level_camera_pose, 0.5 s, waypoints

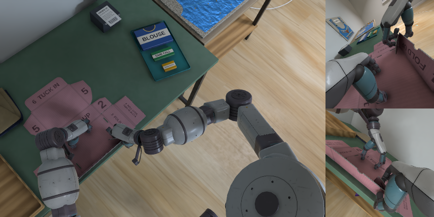R -33 1468 470, -14 99 9, -81 -17 56, 14, tips 24 33 133, 26 82 135, 8 54 93. L -208 1487 477, 0 100 0, -57 0 -82, 71, tips 21 -14 153, 30 -106 155, 6 -104 154. Base. Camera 1509, 11 91 39, 99 -11 0
R492867368486599509419483556014t500500500i500500500m500500500 L448872369500600500443500418071t500500500i500500500m500500500 B500500500

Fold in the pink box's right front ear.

R489868364486599509419483556002t502505498i502490496m500499496 L448876368500600499443499418073t500503500i500502501m500499500
